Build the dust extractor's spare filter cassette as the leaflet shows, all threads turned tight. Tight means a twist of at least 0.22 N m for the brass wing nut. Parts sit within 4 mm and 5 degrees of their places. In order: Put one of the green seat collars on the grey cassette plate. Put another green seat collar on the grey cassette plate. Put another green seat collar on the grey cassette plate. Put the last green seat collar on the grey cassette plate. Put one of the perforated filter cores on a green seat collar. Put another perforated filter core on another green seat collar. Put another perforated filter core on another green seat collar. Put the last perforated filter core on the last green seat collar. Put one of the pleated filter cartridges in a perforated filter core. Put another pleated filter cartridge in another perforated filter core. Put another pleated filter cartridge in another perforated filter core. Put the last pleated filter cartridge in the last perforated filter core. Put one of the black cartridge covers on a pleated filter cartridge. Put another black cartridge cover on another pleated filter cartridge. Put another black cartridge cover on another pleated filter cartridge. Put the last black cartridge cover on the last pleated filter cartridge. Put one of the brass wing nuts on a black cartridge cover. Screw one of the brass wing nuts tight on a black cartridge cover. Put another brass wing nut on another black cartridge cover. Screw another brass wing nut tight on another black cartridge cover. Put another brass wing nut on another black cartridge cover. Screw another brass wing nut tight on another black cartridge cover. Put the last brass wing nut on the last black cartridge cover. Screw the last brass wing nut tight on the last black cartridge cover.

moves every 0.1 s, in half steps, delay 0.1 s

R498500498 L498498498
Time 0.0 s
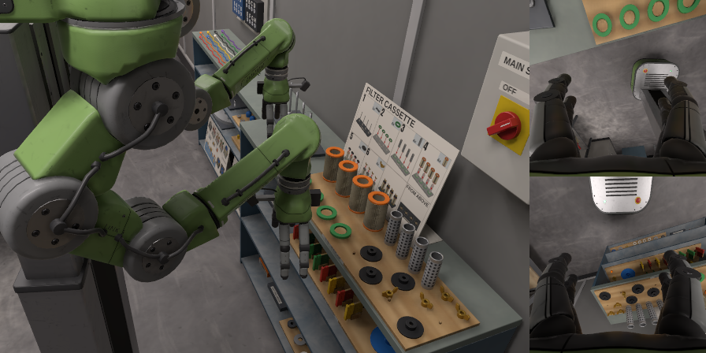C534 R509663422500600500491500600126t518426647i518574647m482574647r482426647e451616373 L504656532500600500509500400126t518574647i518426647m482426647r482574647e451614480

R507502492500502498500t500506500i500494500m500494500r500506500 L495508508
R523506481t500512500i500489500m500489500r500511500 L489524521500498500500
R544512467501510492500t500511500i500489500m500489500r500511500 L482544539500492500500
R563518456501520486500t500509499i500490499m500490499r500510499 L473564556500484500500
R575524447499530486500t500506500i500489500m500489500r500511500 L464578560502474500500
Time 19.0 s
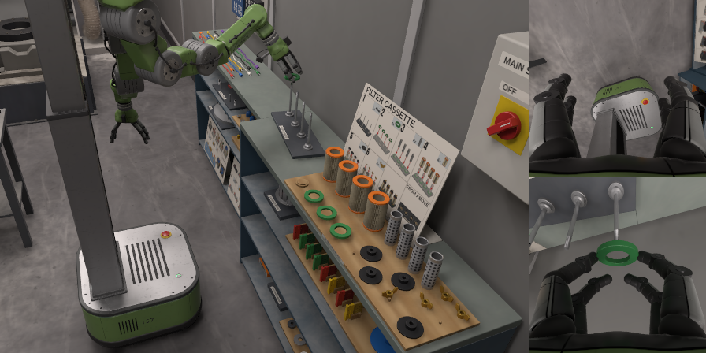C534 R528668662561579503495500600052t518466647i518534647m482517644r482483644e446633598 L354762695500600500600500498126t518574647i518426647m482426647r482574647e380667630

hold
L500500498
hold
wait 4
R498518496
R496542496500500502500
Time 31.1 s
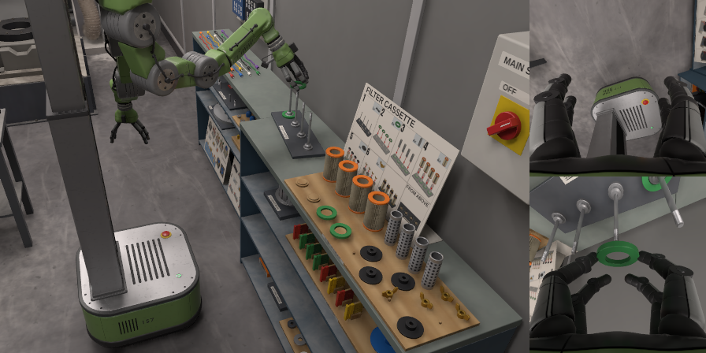C534 R532667641560580491515500599052t518466646i518535646m482518644r482482644e446638590 L354762695500600500600500498126t518574647i518426647m482426647r482574647e380669630

hold
hold
hold
R500498494
hold
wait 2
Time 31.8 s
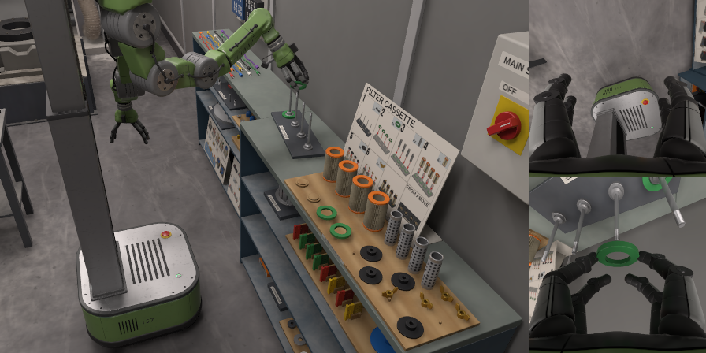C534 R532667641560580491514500599052t518466646i518535646m482518644r482482644e446639590 L354762695500600500600500498126t518574647i518426647m482426647r482574647e380669630

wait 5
R498518498
R498544496
R498574496498500500500
R500594496
R498608498
R498610498
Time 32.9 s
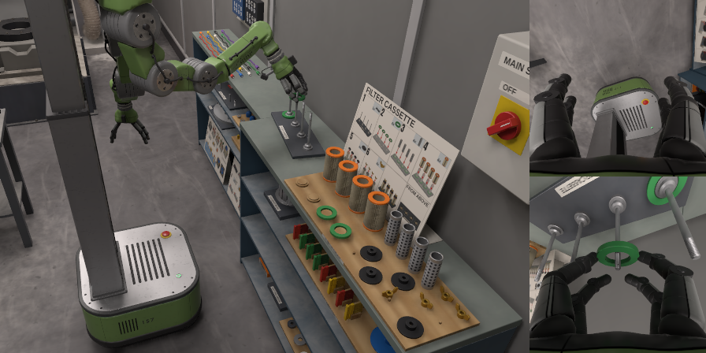C534 R532684640559580490515501599052t518466646i518535646m482518644r482482644e445646588 L354762695500600500600500498126t518574647i518426647m482426647r482574647e380669630

R498598498
R498580498
R498556498
R498534498
R500512498
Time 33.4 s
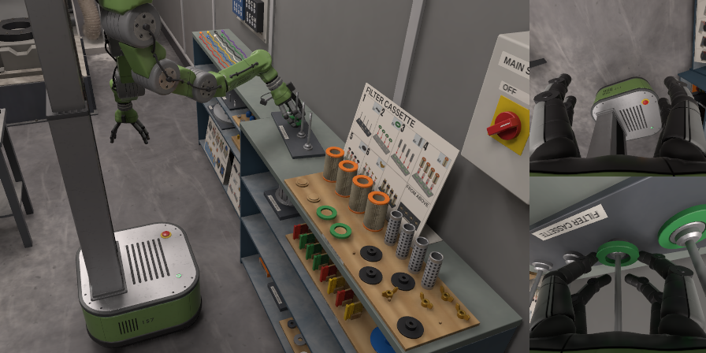C534 R532705641560580490515501599052t518466646i518535646m482518644r482482644e445650588 L354762695500600500600500498126t518574647i518426647m482426647r482574647e380669630

hold
hold
R500502496t500506499i500492499
Rt500499500i500499500
R498504496i500501500m500501500r500499500
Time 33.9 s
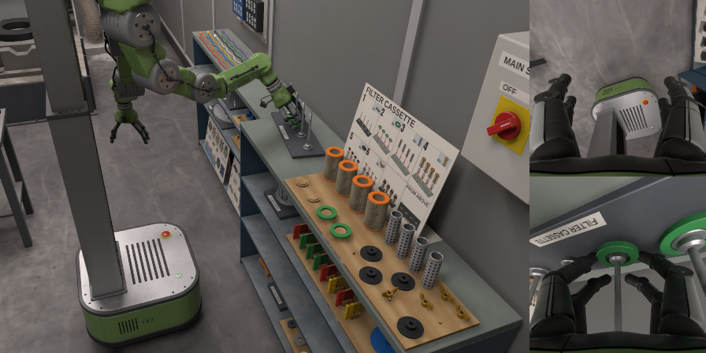C534 R532706641560580491514500599054t518465647i518535646m482518644r482482644e445650588 L354762695500600500600500498126t518574647i518426647m482426647r482574647e380669630

Rt500499500i500502500m500502500r500498500
Rt500499500i500503500m500503500r500497500
R496500498t500498500i500504500m500504500r500496500
R482492501t500491500i500510501m500515502r500485502
R464482502t500487500i500517501m500523503r500477503e480500493 Le500502500
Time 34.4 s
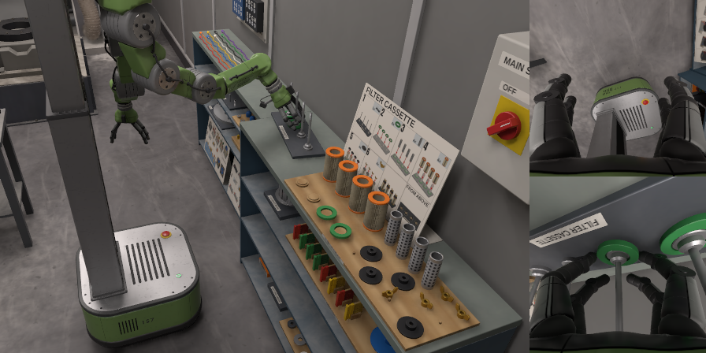C534 R531706641560580491514501599062t518461647i518540646m482524644r482476644e444651587 L354762695500600500600500498126t518574647i518426647m482426647r482574647e380669630

R440464502500500500500t500491500i500513500m500521502r500479502
R424450495500500502500t500498500i500504500
R426446471500502506500i500497500m500506500r500494500
R444446443501502512500i500495500
R473454418501502516500
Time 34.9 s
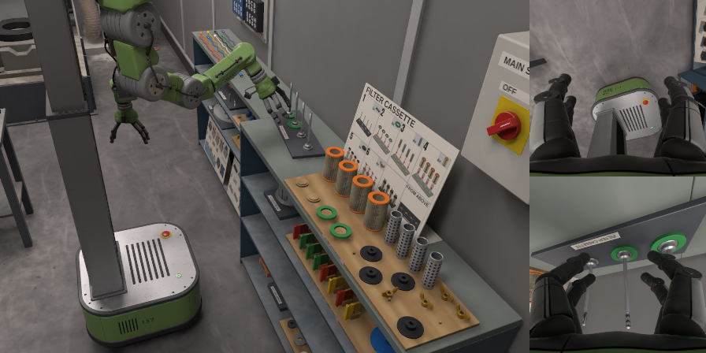C534 R514694636557582492514500599079t518453647i518548647m482545647r482455647e434653579 L354762695500600500600500498126t518574647i518426647m482426647r482574647e380669630

R496462402501502518500m500501500r500499500
R513472393501504518500
R523476390501504516500
R527482390501504514500e503490458 Le500502500
R531484390501502512500
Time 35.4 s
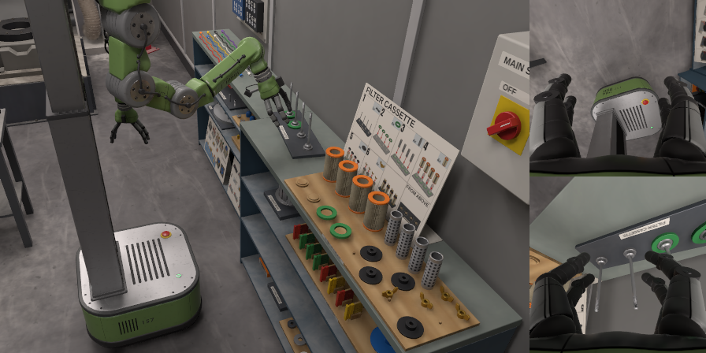C534 R516688612545589493516500599077t518454647i518546647m482546647r482454647e432654569 L354762695500600500600500498126t518574647i518426647m482426647r482574647e380669630

R533488392501502508500
R533490392500502504500
R531492392
R531492392498504498500
R531492394498504494500
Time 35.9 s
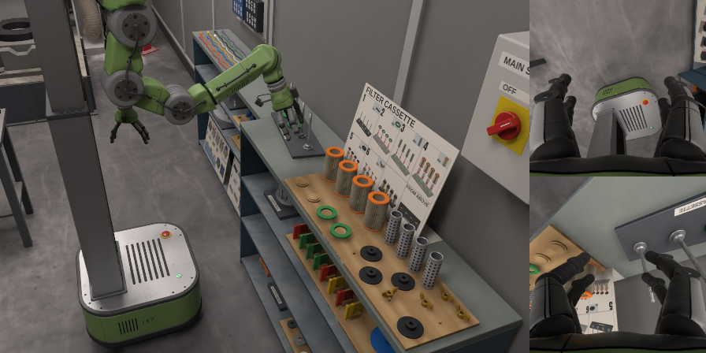C534 R525685582541591493517500599077t518454647i518546647m482546647r482454647e433653557 L354762695500600500600500498126t518574647i518426647m482426647r482574647e380669630

R529496394497502492500
R529496392497502490500
R527496392497502486500
R523498392497502484500
R521500394495502482500e481508477 Le500502500
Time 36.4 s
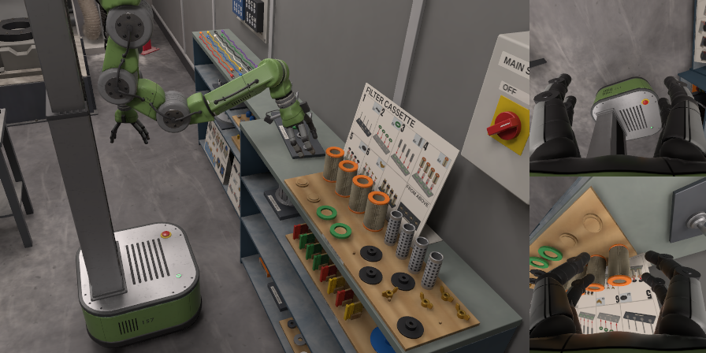C534 R533685554549587491518499598077t518454647i518546647m482546647r482454647e430656550 L354762695500600500600500498126t518574647i518426647m482426647r482574647e380669630

R521510394495504482500
R518524401497502484500
R511540423497502488500
R507550451497502492500
R503546478
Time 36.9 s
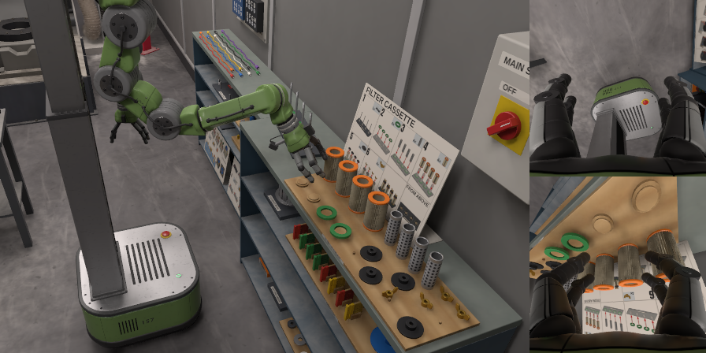C534 R538692532558580488520500598077t518454647i518546647m482546647r482454647e427659546 L354762695500600500600500498126t518574647i518426647m482426647r482574647e380669630

R499532492
R498516498500500498500
R498504500
hold
hold
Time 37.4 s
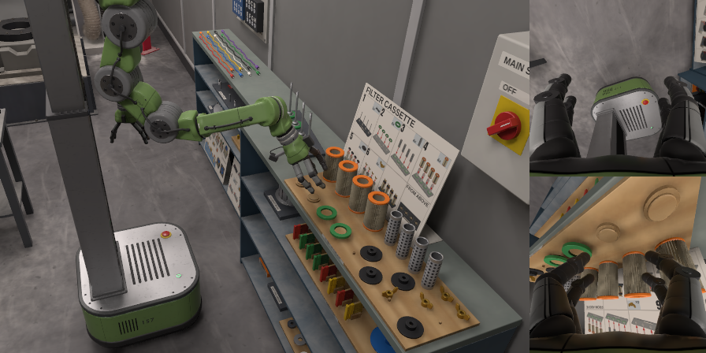C534 R538696531559580488520500598077t518454647i518546647m482546647r482454647e426661546 L354762695500600500600500498126t518574647i518426647m482426647r482574647e380669630

hold
hold
hold
R498500502
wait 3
B499497500
B498485501
